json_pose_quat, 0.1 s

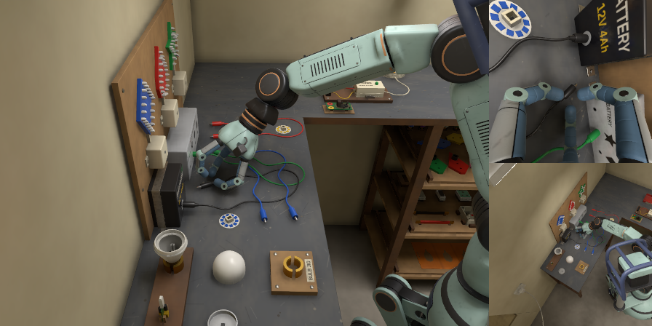R 532 316 872, 27 60 -76, 94 -1 33, 24, tips 0 -20 133, 17 10 133, -17 10 133. Base. Camera 11 797 1452, 52 -60 -60, -76 -65 0
{"arm": {"position": [0.532, 0.316, 0.872], "rotation": [0.106, -0.629, -0.695, -0.333], "gripper": 0.024, "thumb": [0.000, -0.020, 0.133], "index": [0.017, 0.010, 0.133], "middle": [-0.017, 0.010, 0.133]}, "base": [0.000, 0.000, 0.000]}

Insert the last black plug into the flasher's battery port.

{"arm": {"position": [0.531, 0.316, 0.862], "rotation": [0.104, -0.629, -0.694, -0.335], "gripper": 0.016, "thumb": [0.000, -0.016, 0.133], "index": [0.012, 0.007, 0.133], "middle": [-0.012, 0.007, 0.133]}}
